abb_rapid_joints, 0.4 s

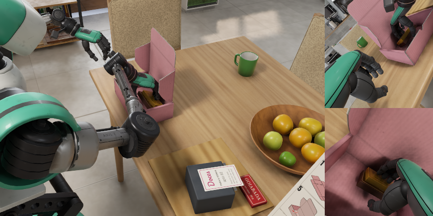R joints 71 2 -77 79 20 -90 83, 557 94 798, 5 0 -100, 97 -22 5, 60, tips 15 13 124, 21 89 125, 4 88 125, -12 82 122, -27 83 109. L joints 8 72 1 100 113 -51 -53, 511 343 867, 22 -23 -95, -63 71 -32, 26, tips 15 -26 124, 21 -67 125, 4 -68 126, -13 -68 122, -27 -70 109. Torso joints 199. Base. Camera -19 -704 1591, 49 58 -65, 78 -62 3
T_ROB_R: MoveAbsJ [71.1,1.7,-77.0,78.6,19.7,-90.1,83.2], vmax, fine, tool0;
T_ROB_R: g_MoveTo 60.5;
T_ROB_R: Set_thumb [14.9,13.1,124.0];
T_ROB_R: Set_index [21.3,89.4,125.1];
T_ROB_R: Set_middle [3.9,87.7,124.6];
T_ROB_R: Set_ring [-12.4,82.1,121.5];
T_ROB_R: Set_little [-27.1,83.1,109.5];
T_ROB_L: MoveAbsJ [7.9,71.8,0.5,100.3,112.8,-50.7,-53.4], vmax, fine, tool0;
T_ROB_L: g_MoveTo 26.3;
T_ROB_L: Set_thumb [15.1,-26.2,124.3];
T_ROB_L: Set_index [21.0,-67.5,125.4];
T_ROB_L: Set_middle [3.8,-67.6,125.6];
T_ROB_L: Set_ring [-12.8,-68.2,121.9];
T_ROB_L: Set_little [-27.3,-70.0,108.8];
Set_torso [198.8];
Set_base [0.0,0.0,0.0];

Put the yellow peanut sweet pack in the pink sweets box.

T_ROB_R: MoveAbsJ [70.6,1.6,-76.9,77.5,20.7,-89.6,82.7], vmax, fine, tool0;
T_ROB_R: g_MoveTo 45.7;
T_ROB_R: Set_thumb [15.0,12.9,124.0];
T_ROB_R: Set_index [21.0,80.4,125.2];
T_ROB_R: Set_middle [3.8,82.9,125.8];
T_ROB_R: Set_ring [-12.4,80.3,121.8];
T_ROB_R: Set_little [-27.1,83.3,109.4];
T_ROB_L: MoveAbsJ [8.4,71.8,0.2,100.1,112.8,-50.8,-53.3], vmax, fine, tool0;
T_ROB_L: g_MoveTo 26.0;
T_ROB_L: Set_thumb [15.3,-25.9,124.5];
T_ROB_L: Set_index [21.0,-66.8,125.4];
T_ROB_L: Set_middle [3.8,-67.7,125.6];
T_ROB_L: Set_ring [-12.9,-69.0,122.0];
T_ROB_L: Set_little [-27.5,-69.6,108.7];
Set_base [0.4,0.0,0.0];
